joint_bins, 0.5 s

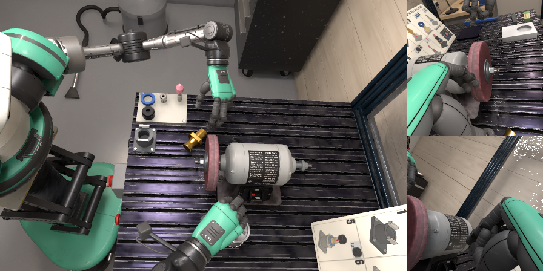R joints 79 40 -49 85 110 -40 -31, 649 -54 229, 32 63 -71, 42 58 70, 0, tips 21 44 80, 18 48 125, 6 44 75, -10 40 66, -22 39 60. L joints 72 42 -26 82 100 -92 -13, 548 188 191, -22 -38 -90, -60 78 -19, 68, tips 15 -5 125, 24 -88 125, 6 -88 125, -10 -41 66, -22 -40 59. Torso joints 203. Base. Camera 570 -249 893, -2 47 -88, 98 19 8

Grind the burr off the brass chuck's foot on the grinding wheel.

128 128 128 128 128 128 128 0 128 128 128 128 128 128 128 128 128 128 128 128 128 128 128 81 148 132 146 136 162 174 180 128 128 128 128 128 128 128 128 128 128 128 128 128 128 128 128 128 128 128
